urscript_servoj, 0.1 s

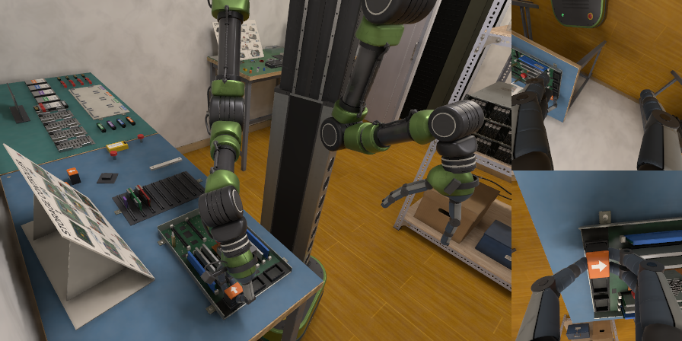R joints -33 22 66 26 -59 135, 536 118 43, -1 -4 -100, -33 -94 4, 21, tips 0 -18 143, 12 21 146, -12 21 146. L joints 56 -15 143 -5 -100 -146, 257 426 228, 19 -26 -95, 5 97 -26, 126, tips 0 75 145, 12 -74 147, -12 -74 146. Torso joints 752. Base. Camera 919 346 702, -73 -38 -57, -51 86 7
servoj([-0.5747, 0.3824, 1.1526, 0.4471, -1.0337, 2.3479]) # right
rq_move(212) # right
set_thumb([0.000, -0.018, 0.143]) # right
set_index([0.012, 0.021, 0.146]) # right
set_middle([-0.012, 0.021, 0.146]) # right
servoj([0.9832, -0.2692, 2.4877, -0.0908, -1.7505, -2.5460]) # left
rq_move(0) # left
set_thumb([0.000, 0.075, 0.145]) # left
set_index([0.012, -0.074, 0.147]) # left
set_middle([-0.012, -0.074, 0.146]) # left
set_torso([0.752])
set_base([0.000, 0.000, 0.0000])

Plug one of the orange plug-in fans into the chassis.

servoj([-0.5728, 0.3829, 1.1497, 0.4525, -1.0295, 2.3418]) # right
rq_move(227) # right
set_thumb([0.000, -0.019, 0.143]) # right
set_index([0.012, 0.022, 0.146]) # right
set_middle([-0.012, 0.022, 0.146]) # right
servoj([0.9825, -0.2687, 2.4852, -0.0910, -1.7487, -2.5451]) # left
set_thumb([0.000, 0.074, 0.146]) # left
set_index([0.012, -0.074, 0.146]) # left
set_base([0.000, 0.000, 0.0001])
